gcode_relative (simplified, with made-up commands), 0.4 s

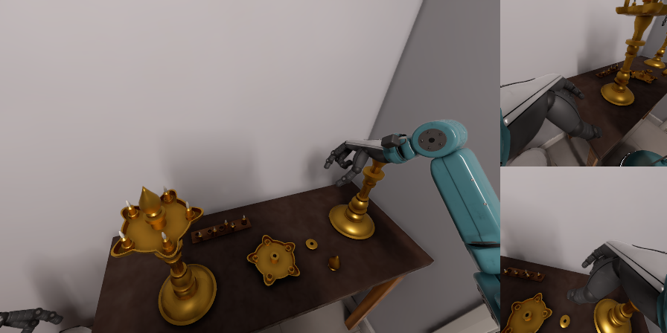R 485 -371 295, 10 52 -85, 98 -18 0, 37, tips 15 11 124, 15 82 125, 7 44 74. L 362 315 149, -18 -64 -74, -96 26 0, 48, tips 15 -4 125, 15 -90 126, 6 -44 74. Base. Head -18 38. Camera 145 -27 652, 75 -24 -62, -31 -95 0

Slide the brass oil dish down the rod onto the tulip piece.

T1 G91 G1 X-8.2 Y57.5 Z-75.1 A0.8 B-0.5 C5.4 S37.3
T2 G91 G1 X0.0 Y0.0 Z0.0 A0.0 B0.0 C0.0 S47.8
